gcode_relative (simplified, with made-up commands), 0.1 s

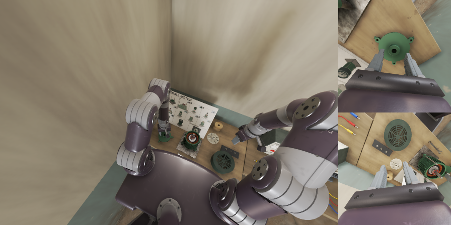R 383 -258 300, 0 0 -100, -63 78 0, 46. L 348 209 83, -1 0 -100, -50 87 0, 56. Base. Camera 9 27 940, 52 22 -83, 38 -92 0

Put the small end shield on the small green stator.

T2 G91 G1 X0.5 Y1.2 Z-8.0
